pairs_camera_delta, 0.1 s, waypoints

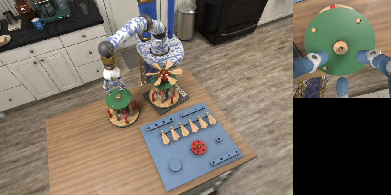R -174 -54 1035, 5 68 74, -93 -24 28, 45, tips 0 -31 146, 26 15 147, -26 15 146. Base. Camera 1033, -8 -61 -79

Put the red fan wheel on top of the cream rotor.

position x=+0 y=+0 z=+1 rotation rx=+0.1 ry=-0.3 rz=-0.9 grip=+1 thumb thumb_x=+0 thumb_y=+0 thumb_z=+0 index index_x=+1 index_y=+0 index_z=+0 middle middle_x=+0 middle_y=+0 middle_z=+0 | base forward=-5 left=+19 turn_left=-2.1
